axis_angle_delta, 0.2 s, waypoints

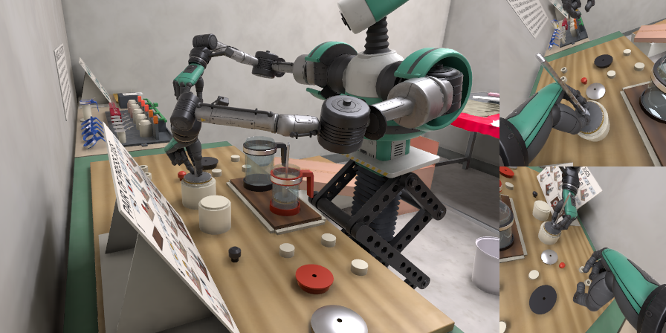R 511 -279 224, 0 0 -100, 77 64 0, 11, tips 18 28 107, 17 66 108, 7 43 74, -10 40 66, -21 39 59. L 571 -38 115, -30 -6 -95, -21 98 0, 8, tips 15 -35 124, 23 -57 125, 6 -58 125, -10 -43 56, -22 -42 51. Base. Camera 799 831 466, -38 -85 -36, -92 40 1

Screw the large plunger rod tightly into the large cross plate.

right position: 0.0 0.1 0.0; rotation: -0.94 0.35 0.01 0.1; gripper: 1.2; thumb: 0.0 -0.1 -0.1; index: 0.0 0.0 0.0; middle: 0.0 0.0 0.0; ring: 0.0 0.0 0.0; little: 0.0 0.0 0.0
left position: -0.2 0.2 0.4; rotation: 0.00 0.00 1.00 19.0; gripper: 0.0; thumb: 0.1 -1.7 -0.6; index: -0.2 1.0 -0.4; middle: 0.0 0.6 -0.3; ring: 0.0 0.1 0.0; little: 0.0 0.0 0.0
